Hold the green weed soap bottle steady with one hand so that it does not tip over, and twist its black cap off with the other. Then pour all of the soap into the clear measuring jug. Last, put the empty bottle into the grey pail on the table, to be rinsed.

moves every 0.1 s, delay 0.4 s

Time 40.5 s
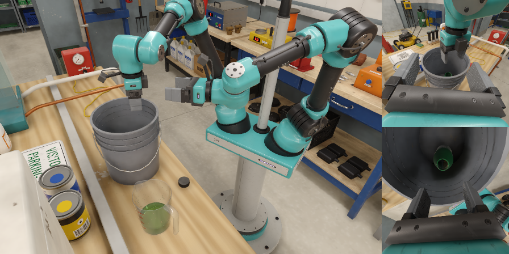C537 R454625449500600499481501598066 L485601433403505523524515596094

hold
hold
hold
hold
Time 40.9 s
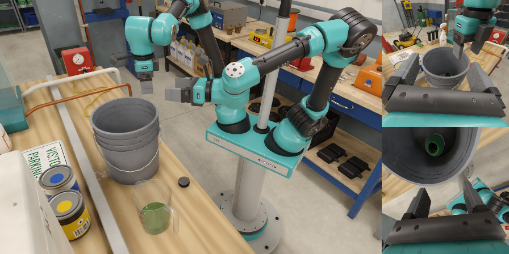C537 R463614458500600499480501598066 L485601433403505523524515596094

hold
hold
hold
hold
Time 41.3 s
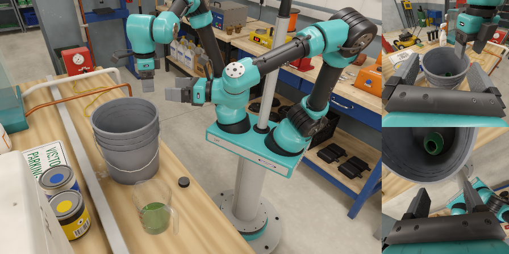C537 R463614458500600500480500598066 L485601433403505523524515596094

hold
hold
hold
hold
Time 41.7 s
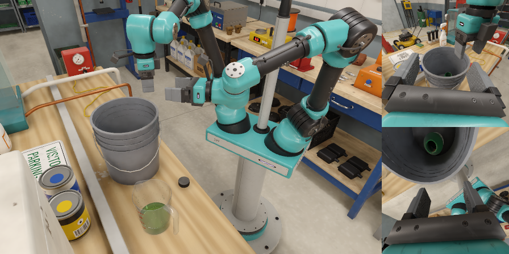C537 R463614458500600500481500598066 L485601433403505523524515596094

hold
hold
hold
hold
